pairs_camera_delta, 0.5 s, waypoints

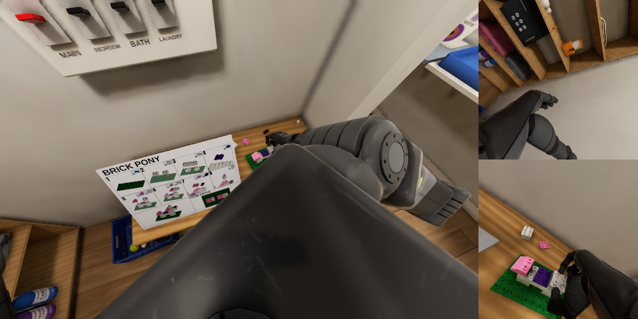R 148 -45 753, -17 50 85, -39 -82 41, 16, tips 17 25 107, 19 67 108, 7 45 63, -10 43 55, -22 42 51. L -634 75 309, -52 -81 27, 81 -57 -15, 96, tips 15 12 123, 21 -106 124, 4 -106 125, -13 -107 122, -28 -104 102. Base. Head -44 62. Camera 1437, 0 -47 -88

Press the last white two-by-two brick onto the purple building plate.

R: position x=+0 y=+7 z=+10 rotation rx=-0.2 ry=+0.1 rz=+0.0 grip=-15 thumb thumb_x=+0 thumb_y=+15 thumb_z=-5 index index_x=+2 index_y=-17 index_z=-9 middle middle_x=+0 middle_y=+0 middle_z=+0 ring ring_x=+0 ring_y=+0 ring_z=+0 little little_x=+1 little_y=+0 little_z=+1 | base forward=+0 left=+0 turn_left=+0.0 | head pan=+0.1 tilt=-0.1
